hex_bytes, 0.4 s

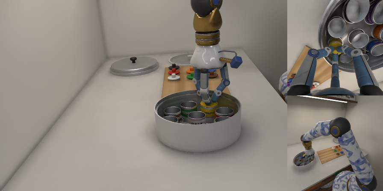R 143 325 757, 0 100 1, -100 1 -8, 8, tips 0 -11 146, 11 6 146, -11 7 146. Base. Camera 388, -4 37 93, 99 10 0

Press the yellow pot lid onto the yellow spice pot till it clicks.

8027FD899800800800FFF800800800800800800800800800800800800
